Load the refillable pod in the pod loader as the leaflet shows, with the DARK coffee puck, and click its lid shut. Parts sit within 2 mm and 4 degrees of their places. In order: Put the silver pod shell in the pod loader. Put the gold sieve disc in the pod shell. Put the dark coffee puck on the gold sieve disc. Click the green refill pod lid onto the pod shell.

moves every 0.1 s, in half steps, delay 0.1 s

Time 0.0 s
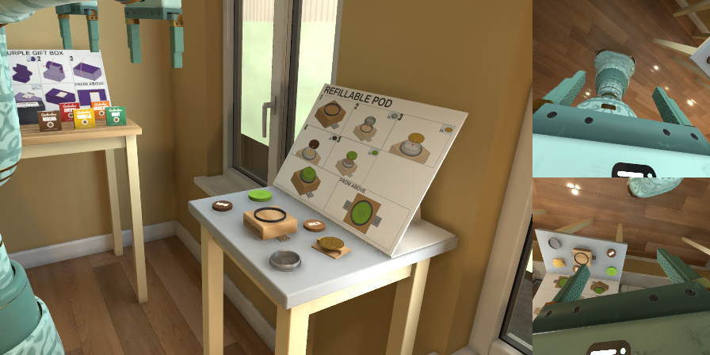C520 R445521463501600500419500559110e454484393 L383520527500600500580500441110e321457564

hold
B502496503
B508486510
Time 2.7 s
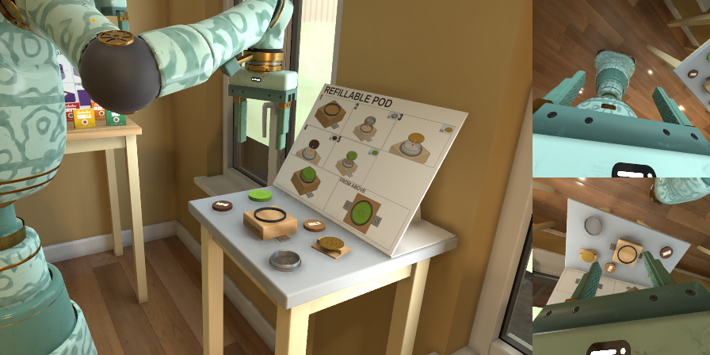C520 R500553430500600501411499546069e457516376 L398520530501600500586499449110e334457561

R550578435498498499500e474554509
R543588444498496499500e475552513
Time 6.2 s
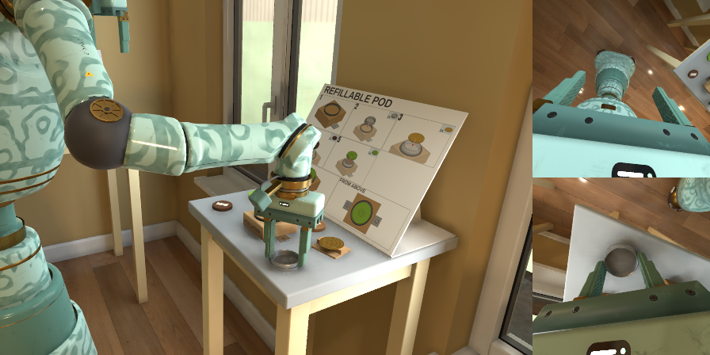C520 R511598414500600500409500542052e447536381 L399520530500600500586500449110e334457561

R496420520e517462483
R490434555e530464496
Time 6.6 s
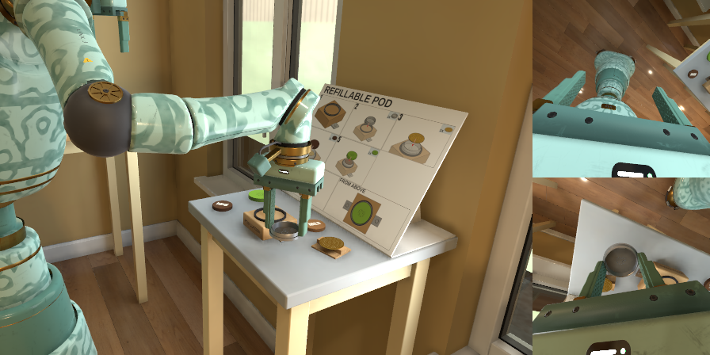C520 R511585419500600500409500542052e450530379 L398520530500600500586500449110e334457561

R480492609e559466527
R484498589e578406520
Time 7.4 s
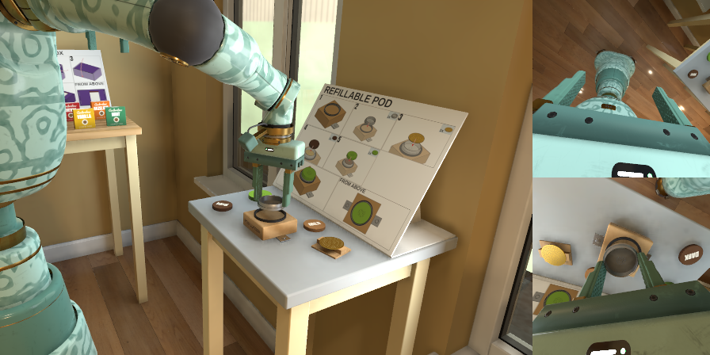C520 R505586448500600500409500541052e474502390 L398520530500600500586500449110e334457561

hold
hold
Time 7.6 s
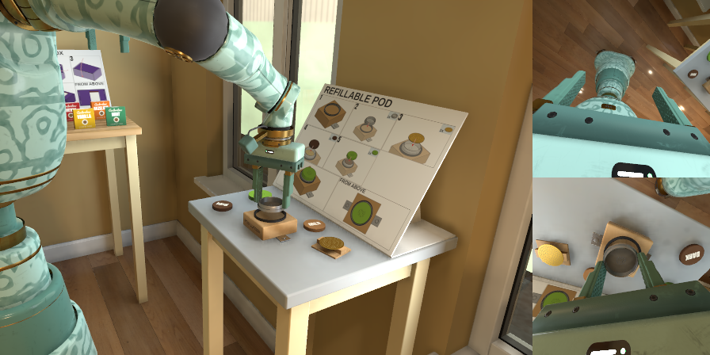C520 R505587449500600500409500541052e475501390 L399520530500600500586500449110e334457561

R499508502
R497516503
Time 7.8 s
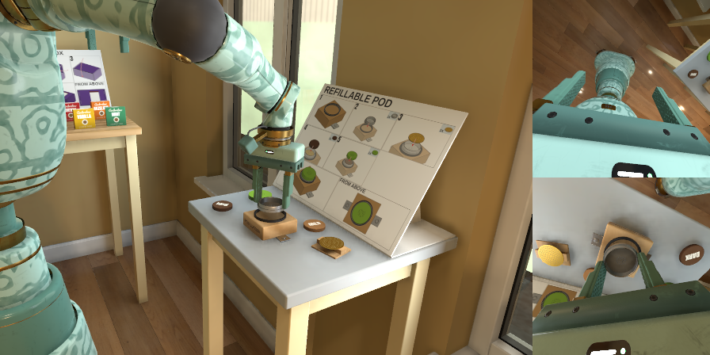C520 R505587448500600500409500541052e475501390 L398520530500600500586500449110e334457561

R497520500
R497518500
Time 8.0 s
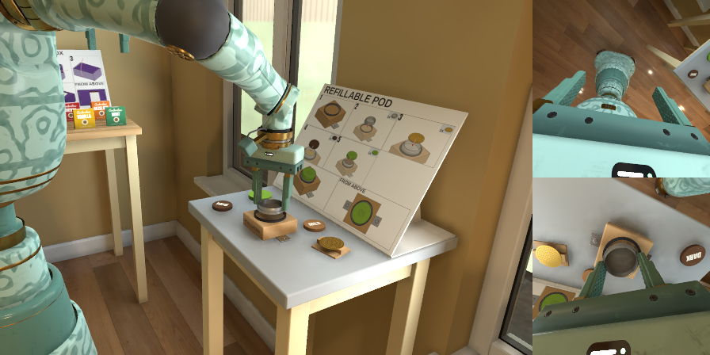C520 R505589449500600500409500541052e476500392 L398520530500600500586500449110e334457561

R498514499
R500508500
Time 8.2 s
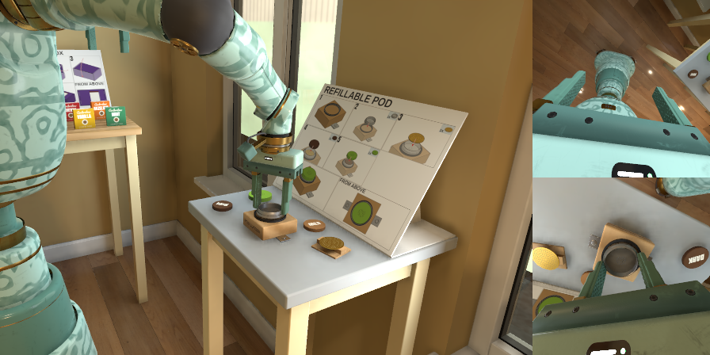C520 R505591449500600500409500541052e477499393 L398520530500600500586500449110e334457561

R500504500
hold
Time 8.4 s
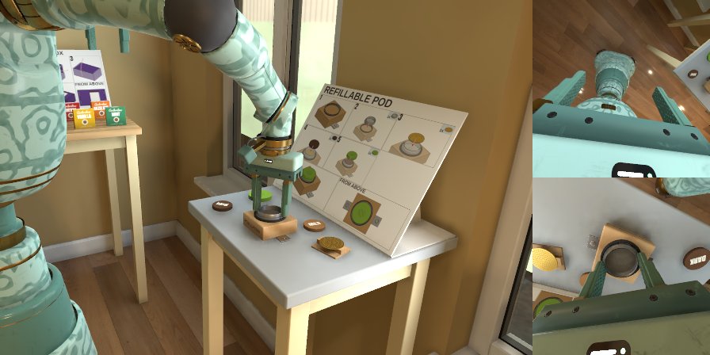C520 R505592449500600500409500541052e477498394 L398520530500600500586500449110e334457561

hold
R498500499500500500510
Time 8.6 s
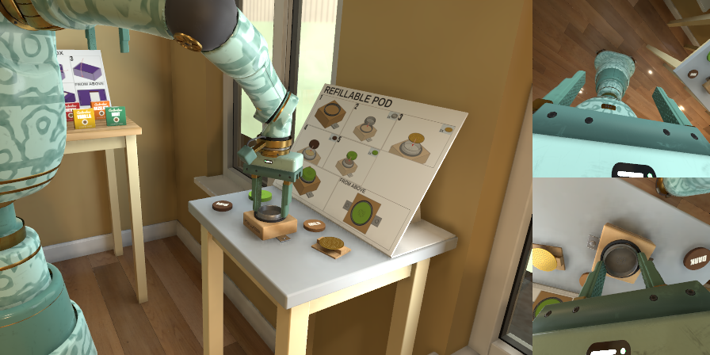C520 R505592449500600500409500541052e478498394 L398520530500600500586499449110e334457561

R498500499500500500509
R500500500
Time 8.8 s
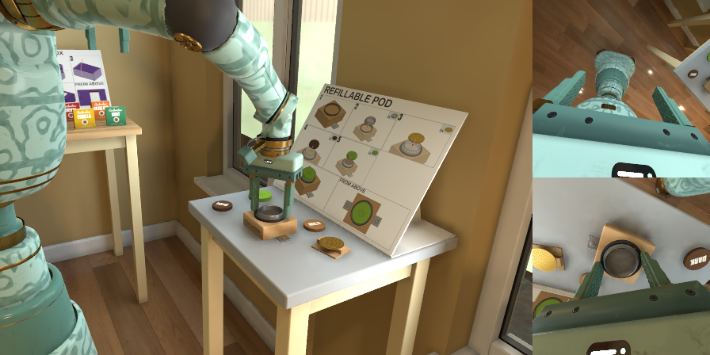C520 R505592449500600500409500541062e478498394 L398520530500600500586500449110e334457561

hold
hold
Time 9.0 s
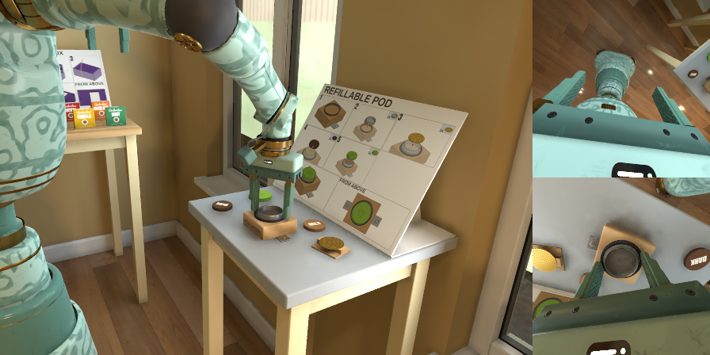C520 R505592449500600500409500541061e478498394 L398520530500600500586500449110e334457561

hold
R500484500500486500500
R504470495500472500500e493500486
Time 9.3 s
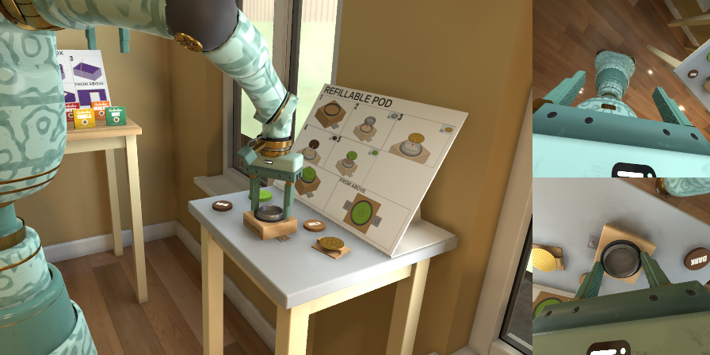C520 R505592449500600500409500541061e478498394 L398520530500600500586500449110e334457561

R527464481500464500500e490498484
R551468462500464500500e492490482
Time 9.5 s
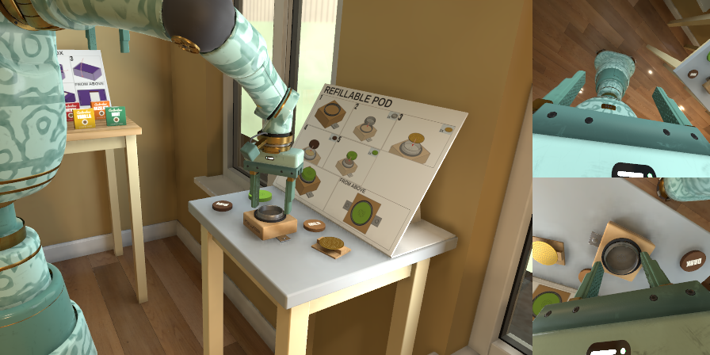C520 R505589449500600500405500533061e477498393 L399520530500600500586500449110e334457561

R573478449500464500500e498486493
R585492441500466500500e508484507
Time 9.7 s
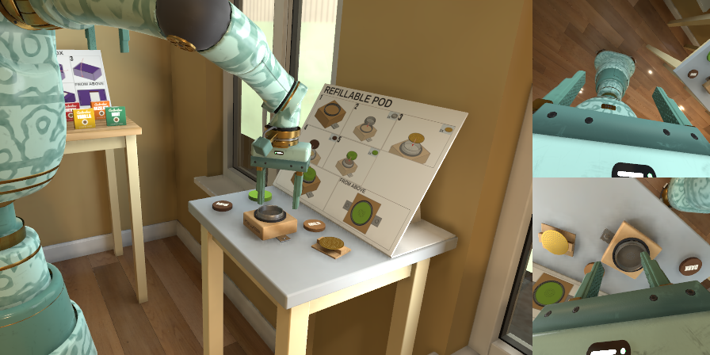C520 R510586445500600500402500520061e476497391 L398520530500600500586499449110e334457561

R591498441501466498500
R588504441500464497500
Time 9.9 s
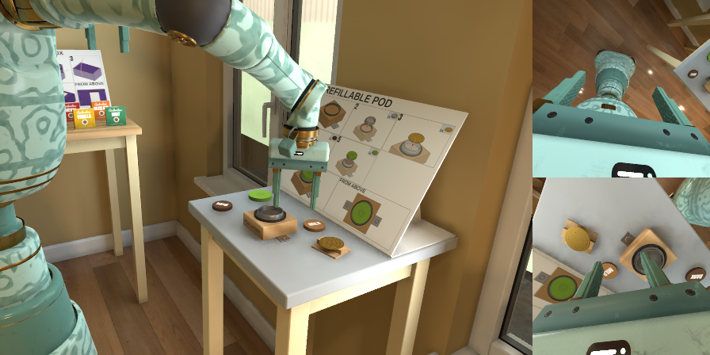C520 R519585439499600500400499507061e476496392 L398520530500600500586499449110e334457561

R571518451500464497500
R551534462498464499500
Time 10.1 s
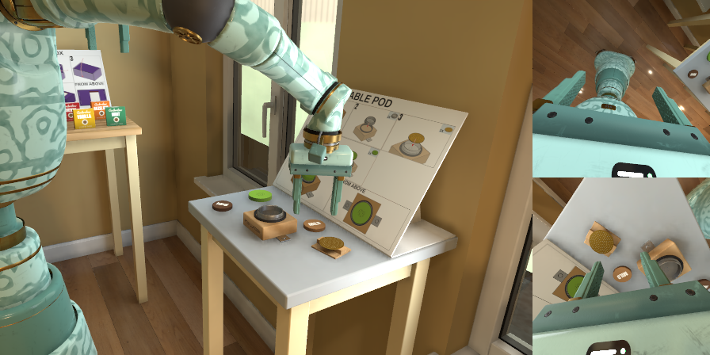C520 R528585433499600501400499495061e478495394 L398520530500600500586499449110e334457561

R528536479498464499500
R511530494498466499500
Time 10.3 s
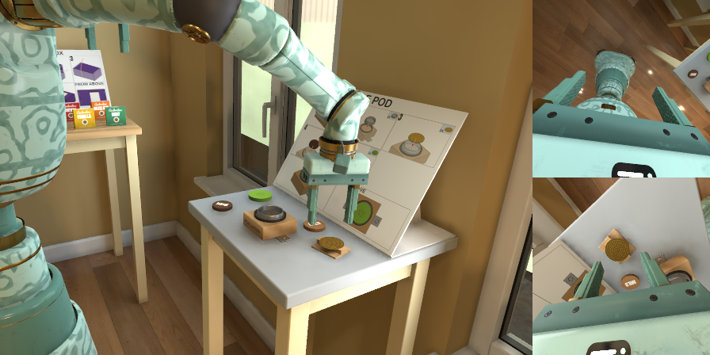C520 R533589429499600500402499482061e480495398 L398520530501600500586499449110e334457561

R501516498500480497500
R498506499500492497500
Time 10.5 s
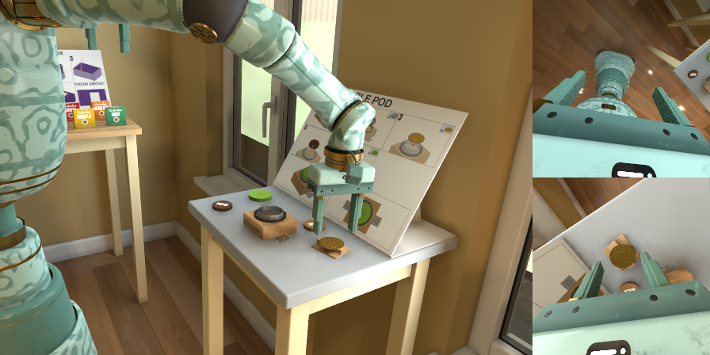C520 R535592428499600500405499470061e482496402 L399520530500600500586500449110e334457561

R498500499
R500498500500500500500
